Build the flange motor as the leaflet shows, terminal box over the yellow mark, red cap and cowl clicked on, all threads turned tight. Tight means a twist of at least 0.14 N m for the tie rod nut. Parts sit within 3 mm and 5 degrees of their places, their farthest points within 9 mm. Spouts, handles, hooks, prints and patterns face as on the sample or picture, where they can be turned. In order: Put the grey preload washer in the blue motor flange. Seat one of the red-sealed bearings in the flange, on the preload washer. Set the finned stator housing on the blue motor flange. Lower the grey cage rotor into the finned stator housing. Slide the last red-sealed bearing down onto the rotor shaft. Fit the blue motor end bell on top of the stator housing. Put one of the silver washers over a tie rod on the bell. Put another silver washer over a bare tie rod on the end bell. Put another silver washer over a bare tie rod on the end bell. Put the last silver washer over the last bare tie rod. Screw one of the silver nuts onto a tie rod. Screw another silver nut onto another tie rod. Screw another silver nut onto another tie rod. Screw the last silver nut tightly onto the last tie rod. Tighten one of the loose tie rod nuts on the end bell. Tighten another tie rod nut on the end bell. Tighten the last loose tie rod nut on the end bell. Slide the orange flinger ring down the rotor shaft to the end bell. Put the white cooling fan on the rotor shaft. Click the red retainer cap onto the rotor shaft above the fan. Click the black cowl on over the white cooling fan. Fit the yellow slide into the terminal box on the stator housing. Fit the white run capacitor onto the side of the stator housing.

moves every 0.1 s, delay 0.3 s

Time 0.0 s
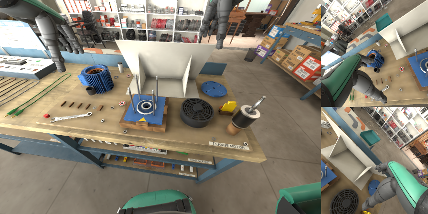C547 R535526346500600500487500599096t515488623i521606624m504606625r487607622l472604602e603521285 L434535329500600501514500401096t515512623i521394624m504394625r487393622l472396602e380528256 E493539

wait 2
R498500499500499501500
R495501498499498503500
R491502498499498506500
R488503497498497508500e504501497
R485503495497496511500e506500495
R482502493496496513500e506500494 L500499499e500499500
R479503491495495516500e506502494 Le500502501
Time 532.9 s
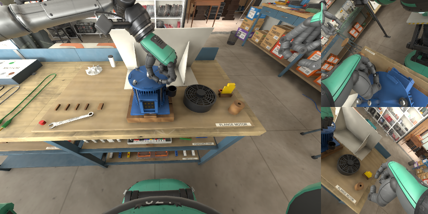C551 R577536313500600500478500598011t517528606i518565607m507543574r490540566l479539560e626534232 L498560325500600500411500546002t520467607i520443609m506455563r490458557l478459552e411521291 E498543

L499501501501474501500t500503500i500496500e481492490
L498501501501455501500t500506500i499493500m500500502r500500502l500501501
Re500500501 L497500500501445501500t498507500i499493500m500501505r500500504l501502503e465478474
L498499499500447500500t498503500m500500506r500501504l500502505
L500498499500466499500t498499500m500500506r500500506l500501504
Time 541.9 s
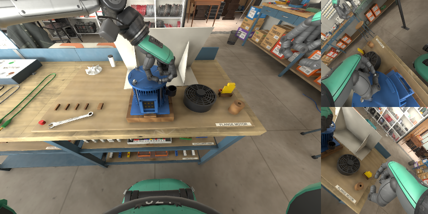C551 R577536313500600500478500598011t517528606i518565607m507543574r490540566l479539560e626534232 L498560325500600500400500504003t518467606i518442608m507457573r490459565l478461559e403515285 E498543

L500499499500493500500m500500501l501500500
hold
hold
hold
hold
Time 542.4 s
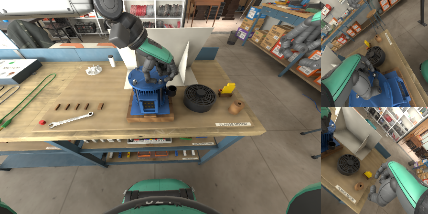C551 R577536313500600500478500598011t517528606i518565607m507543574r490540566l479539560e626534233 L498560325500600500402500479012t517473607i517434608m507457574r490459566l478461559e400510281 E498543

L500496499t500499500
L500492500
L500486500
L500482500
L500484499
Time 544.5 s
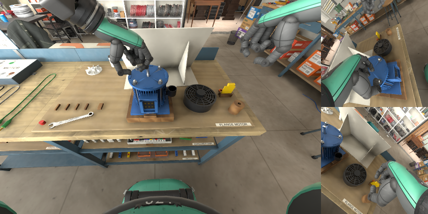C551 R551539321501600500479500598011t517528606i518565607m507543574r490540566l479539560e621520253 L474548320501600500415501447011t518471607i517434608m507457574r490459566l479461559e382509259 E498543

R449506516 L454491490499481501500
R449506516 L455491490500481501500
R449506516e461483535 L455491491500482501500
R449506516e459485532 L455491491499482501500
R449506516e456487529 L454490491499481501500
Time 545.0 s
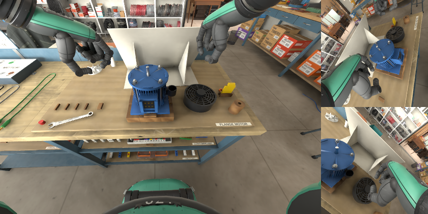C551 R526542329500600499479501598011t517528606i518565607m507543574r490540566l479539560e609509270 L452543315500600500435500424011t518471607i517434608m507457574r490459566l479461559e373517244 E498543

R449507516e454491527 L454491490500481501500
R449506516e453494524 L455491490500482501500
R451505516e454496520 L460491492500484501500
R455506515 L466493493499486501500
R464507513 L476495495499490501500
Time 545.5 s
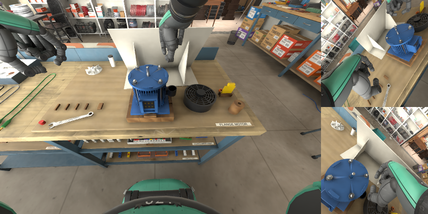C551 R496547338500600499479501598011t517528606i518565607m507543574r490540566l479539560e582502289 L426539309501600501468501405011t518471607i517434608m507457574r490459566l479461559e369531228 E498543

R474508509 L485497497499494501500
R486509505 L493498499
R495510502 L499498499500499500500
hold
R501502500
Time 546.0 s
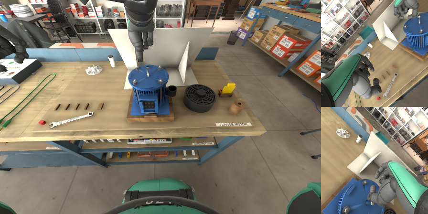C551 R477551344500600500479500598011t517528606i518565607m507543574r490540566l479539560e565503295 L412536307500600500486500401011t518471607i517434608m507457574r490459566l479461559e369535224 E498543

L500500500
hold
hold
R501500500500496500500
R501500500500490500500
R500500500500485500500
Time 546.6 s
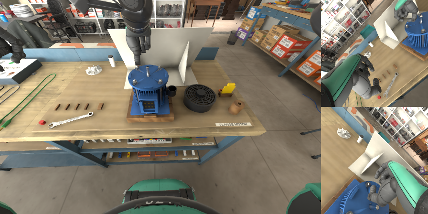C551 R476553344500600500479500598011t517528606i518565607m507543574r490540566l479539560e565504295 L412536307500600500487500401011t518471607i517434608m507457574r490459566l479461559e369535224 E498543

R500501499500482500500e510505500
R500501499500481500500
R500501499500480500500
R500501500500481500500
R500501500500481500500
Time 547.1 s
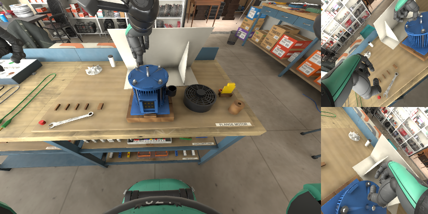C551 R476553344500600500457500590011t517528606i518565607m507543574r490540566l479539560e568506296 L412536306500600500487500401011t518471607i517434608m507457574r490459566l479461559e369535224 E498543

R500501500500481501500
R500501500500481500500
R500501500500481500500
R500501500500481500500e502509502
R500501499500481500500
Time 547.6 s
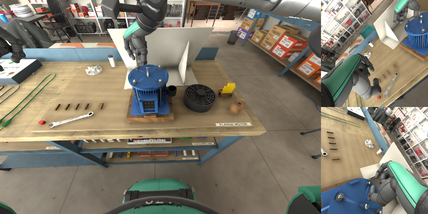C551 R476554344500600500428500570011t517528606i518565607m507543574r490540566l479539560e573512297 L412536306500600500487500401011t518471607i517434608m507457574r490459566l479461559e369535224 E498543

R500500499500481500500
R500501499500480500500
R500501500500480500500
R500502500500481500500
R500502500500481500500
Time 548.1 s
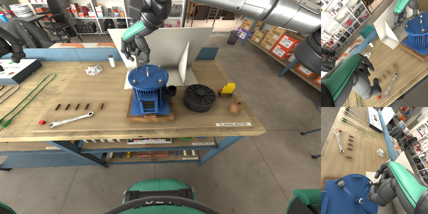C551 R476554344500600500409500541011t517528606i518565607m507543574r490540566l479539560e574517298 L412536306500600500487500401011t518471607i517434608m507457574r490459566l479461559e369535224 E498543

R500501500500481500500
R500501500500481500500
R500501499500481500500e488504503
R500501499501481500500
R500501500501481500500
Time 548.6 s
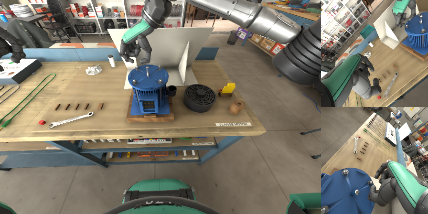C551 R476555344500600500400500507011t517528606i518565607m507543574r490540566l479539560e570524300 L412536306500600500487500401011t518471607i517434608m507457574r490459566l479461559e369535224 E498543

R499501500500481500500
R500501500500481500500
R500501499500481500500
R500501499500481499500
R499501499500481500500
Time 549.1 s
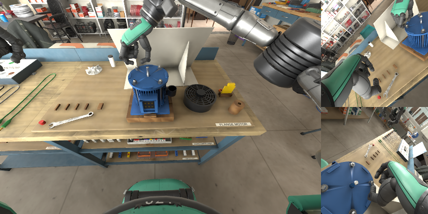C551 R475556344500600500404500472011t517528606i518565607m507543574r490540566l479539560e562526302 L412536306500600500487500401011t518471607i517434608m507457574r490459566l479461559e369535224 E498543

R499501500500480500500
R500501500500481499500
R500500500500481499500
R500501499500482500500e472491496
R500504499500485500500
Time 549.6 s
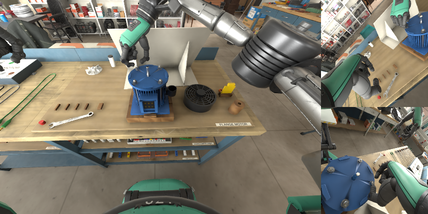C551 R475557343499600500420499440011t517528606i518565607m507543574r490540566l479539560e550527303 L412536306500600500487500401011t518471607i517434608m507457574r490459566l479461559e369535224 E498543

R500506500501490500500
R500509500500495500500e492499499
R500510500e500499500
R500507500
hold
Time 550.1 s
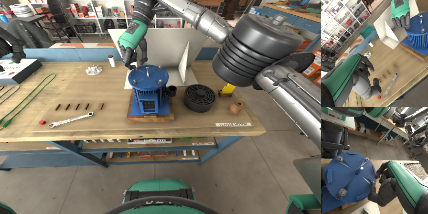C551 R475559343499600500438499422011t517528606i518565607m507543574r490540566l479539560e538525301 L412536307500600500487500401011t518471607i517434608m507457574r490459566l479461559e369535224 E498543

R500499500501500500500
hold
hold
R500500499500498500500t500503500i500498500
R500500499500497500500t500505500i500496500
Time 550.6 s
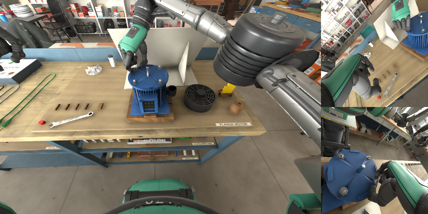C551 R475561343500600500438500421011t517528606i518565607m507543574r490540566l479539560e538524301 L412536306500600500487500401011t518471607i517434608m507457574r490459566l479461559e369535224 E498543

R500500500500499500500i500496500
R500499500500502500500t500503500i500496500
R501499500500501500500i500496500
R501500500500500500500t500502500i501495500
R500500501500514500500t500502500i500501500
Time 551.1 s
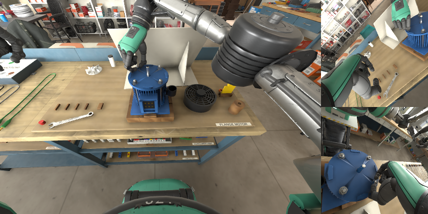C551 R475561343500600500440500420005t518533606i518562607m507543574r490540566l479539560e537524301 L412536306500600500487500401011t518471607i517434608m507457574r490459566l479461559e369535224 E498543

R500500501500532500500t500503500i500501500
R502500501499542500500t501503498i501495498m500500499r500500499l500500499
R502500500499545501500t501508494i502488494m500500497r500500497l500500497e556496499
R500499501500546501500t502513492i503484491l501500497
R501499501500546501500m500500497r500500497
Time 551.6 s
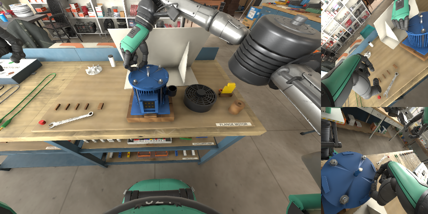C551 R475561344501600501419501441002t517535607i518561608m507543574r490540566l479539560e547525302 L412536306500600500487500401011t518471607i517434608m507457574r490459566l479461559e369535224 E498543

R501499502500546501500i503485491m500500497r500500497l501501497e533479489
R501499502500546501500t501513493m500500497
R502499502500545501500m500500497r500500497l500500498
R502499502500545501500m500500497r500500497l500500498e502462487
R502499502500546501500
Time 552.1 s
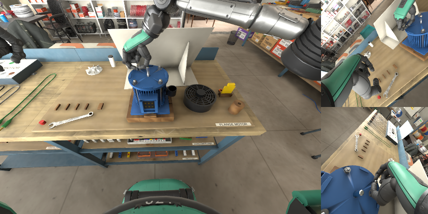C551 R475561344501600500402501519000t518536605i519558608m507544569r490540561l479540555e570520300 L412536307500600500487500401011t518471607i517434608m507457574r490459566l479461559e369535225 E498543

R502499502500546500500m500500497r500501498l500501498
R503499503500546500500
R503499503500546500500e469476493
R504499503501546500500m500501498r499501499l500501499
R504499502501546499500e461486495
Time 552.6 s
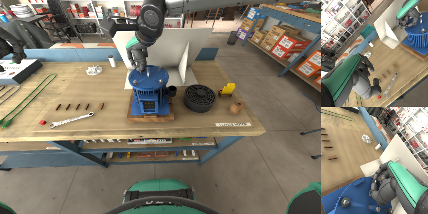C551 R476562344500600499447501585000t518536606i519558608m507544565r490541558l479540552e570502294 L412536307500600500487500401011t518471607i517434608m507457574r490459566l479461559e369535225 E498543

R505499502500546499500e458490495
R505499502500546500500m500501500r500501499e457496496
R505499501500546499500e462510502
R505498501500544499500t501512494i501489493e468525510
R505498500499531499500t500505498i500496498e480524510
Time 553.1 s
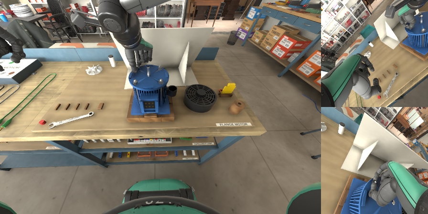C551 R476561344499600500525501597001t518535606i520557608m507545563r490542557l478541551e552493291 L412536307500600500487500401011t518471607i517434608m507457574r490459566l479461559e369535225 E498543

R506499500500516500500t500499500i500501500m500499500r500499500e492515507
R506499499500504500500t500499500i501502500e502507504
R506499500499497500500t499498500i500504500e507505504
R505499500499479499500t499498500i500504500e523507508
R504499501500461499500t499495500i500508500m500500501r500500501l500500501e541505508
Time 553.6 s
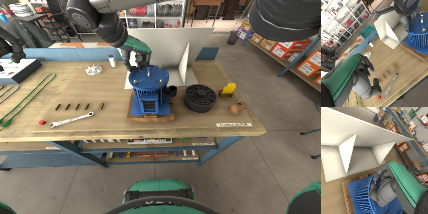C551 R476561344499600501571500570002t519533606i519556608m507545563r490542556l478541551e538501293 L412536307500600500487500401011t518471607i517434608m507457574r490459566l479461559e370535224 E498543

R502500501500450500500t499493501i499508500m500499506r500499502l500500503e550503505
R501500501500450500500t498493501m500498507r500499506l500499503
R499500500500466500500t499499500i498502500m500499507l501498505
R499500499500485500500t500502499m500500505l500499503
Rm499501504r500500502l500500503
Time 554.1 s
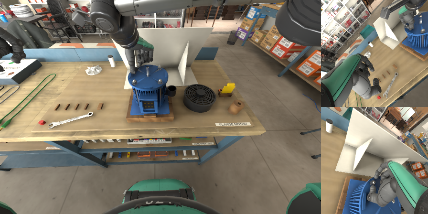C551 R476561344500600500523500597014t518526607i519566608m507543567r490541558l478541553e551504296 L412536307500600500487500401011t518471607i517434608m507457574r490459566l479461559e369535224 E498543

Rt500502500r500500502l500500502
Rt500502500i500499500r500500503l501499503
R501500500500502500500t500502499i500497499l501499502
R500500499500505500500t500501500i500499500
R499499499500510500500
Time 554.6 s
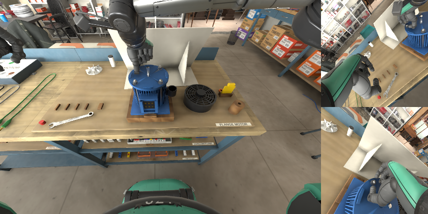C551 R476561344500600500501500600013t517527607i517567608m506543574r490540564l478540558e560505297 L412536307500600500487500401011t518471607i517434608m507457574r490459566l479461559e369535224 E498543

R499499499500513500500t500501500i500498500
Rt500504500i500495500
R500500500500501500500
R501500500499500500500t500504500i500495500
R501500500500502500500i501495500
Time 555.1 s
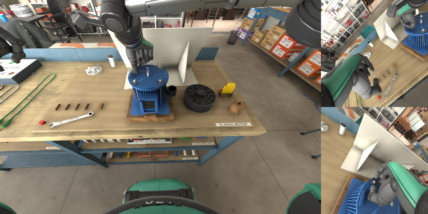C551 R476561344500600500516500599010t517529606i517565608m506543574r490540566l479539560e556505297 L412536307500600500487500401011t518471607i517434608m507457574r490459566l479461559e369535224 E498543

R500500500500501500500t500497500i501494500
Ri501494500
R501500500500509500500t501503498i501496497e491497499
R501500499500522500500t502518492i503486490m500500498r500500498l500500498
R499499498500529500500t503528483i505478481m501500497r500500497
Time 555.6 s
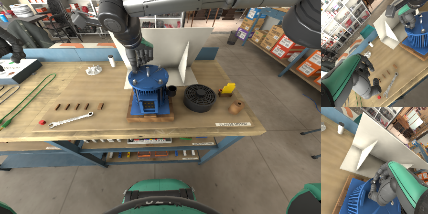C551 R476561344500600500517500599004t517531607i519557609m506543574r490540566l479539560e556505297 L412536307500600500487500401011t518471607i517434608m507457574r490459566l479461559e369535224 E498543

R499499499500530500500t503525484i505478483m500500498r500500498
R500499500500521500500t501510495i502490494m500500501r500500501l500500501e480500498
R500500500500511500500t501498499i500500499r500500502
R500500501500503500500t501496501i500501499m500500502
R500500501500496500500t501496500i500502499
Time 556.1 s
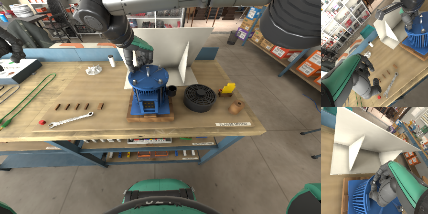C551 R477561343500600500554500584001t516533607i519556608m506543571r490540563l479539558e546505297 L412536306500600500487500401011t518471607i517434608m507457574r490459566l479461559e369535225 E498543

R500500501500482500500t500496501i500502500
R500500500500469500500t500495499i500506500
R501499500500462500500i499508500e535497500
R501499500500462500500t500499499r500500501
R500499500500474500500t500502500m500500501
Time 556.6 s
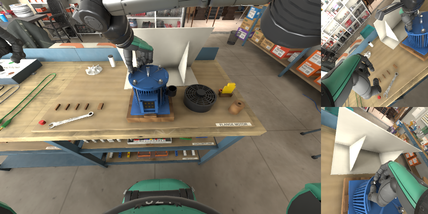C551 R476561344500600500544500590008t517528607i519559608m506543573r490540565l479539559e546504296 L412536306500600500487500401011t518471607i517434608m507457574r490459566l479461559e369535224 E498543

hold
hold
hold
R500499500500502500500
R501499500500501500500t500501500
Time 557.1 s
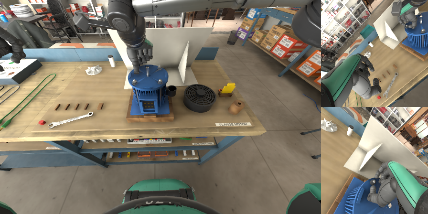C551 R476561344500600500502500600012t517527606i518566608m506543574r490540566l479539559e559505297 L412536306500600500487500401011t518471607i517434608m507457574r490459566l479461559e369535224 E498543

R500500500500486500500
R499500500500469501500
R500500501500460501500e530513500
R500499501501461501500t500502500i500497500
R500499500501473500500t500504500i500495500
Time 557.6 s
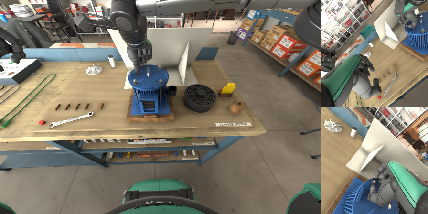C551 R476561344500600500489500599011t517528606i518566608m506543574r490540566l479539559e561505297 L412536307500600500487500401011t518471607i517434608m507457574r490459566l479461559e369535224 E498543

R500500500500487500500t500504500
R499500500500497500500t500503500i500495500
R500500500500502501500t500502500i500495500
R500499499500501500500t500502500i500495500
R501500500500501500500t501497500i501495500
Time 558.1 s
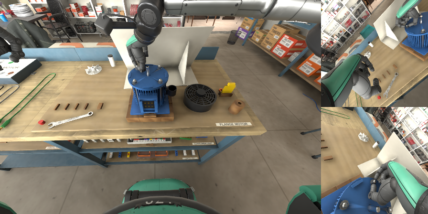C551 R476561344500600500445500583005t517532606i518562608m506543574r490540566l479539559e571511297 L412535306500600500487500401011t518471607i517434608m507457574r490459566l479461559e369535224 E498543

R501500500500517500500t501503498i501495497m500500499r500500499
R501500499499536500500t501510495i502490494m500500497r500500497l501501498e477483499
R500500498499546500500t502515493i503487491
R500499498500549500500m500500497r500500497l501500497
R501499499501549500500t502515492i503485491m500500497r500500497l500500498e456489499
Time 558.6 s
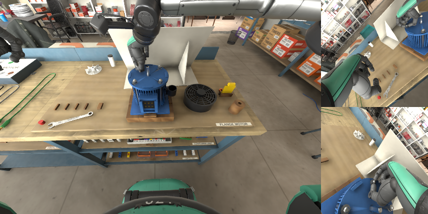C551 R476561344500600500460500592002t518533606i519557608m506543574r490540566l479539559e570510296 L412536306500600500487500401011t518471607i517434608m507457574r490459566l479461559e369535224 E498543

R501499499500549499500m500500497r500500497l500500498
R501499500500549499500m500500497r500500497l500500498
R500500500500549500500e456517502
R500500500500549500500m500500497r500501497l500501498e456527503
R500500500500546500500t502512494i502489493
